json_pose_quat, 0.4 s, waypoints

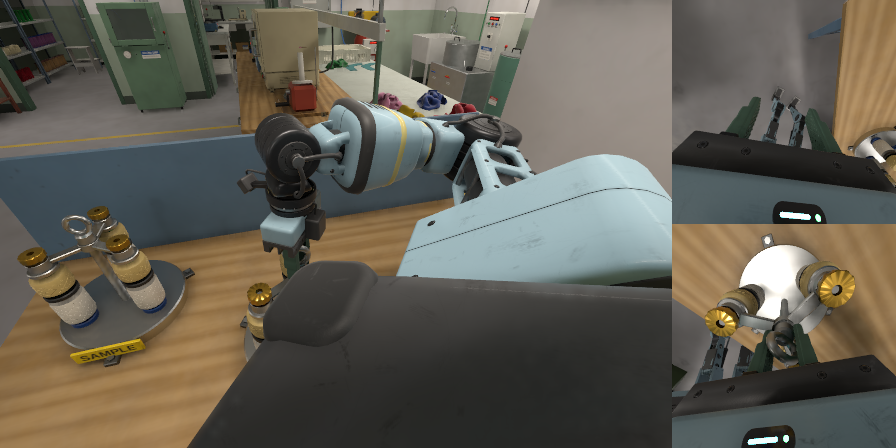R 323 -376 220, 1 1 -100, 11 -99 -1, 27. L 399 253 316, 0 1 -100, 31 -95 -1, 64. Base. Head -66 38. Camera 121 -79 582, 32 -72 -61, -91 -41 0
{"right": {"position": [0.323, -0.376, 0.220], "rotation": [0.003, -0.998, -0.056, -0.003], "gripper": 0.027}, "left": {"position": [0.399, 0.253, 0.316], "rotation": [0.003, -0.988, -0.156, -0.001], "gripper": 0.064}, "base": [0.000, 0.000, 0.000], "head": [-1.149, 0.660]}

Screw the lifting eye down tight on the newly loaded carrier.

{"right": {"position": [0.322, -0.376, 0.220], "gripper": 0.056}, "left": {"position": [0.398, 0.253, 0.316]}}
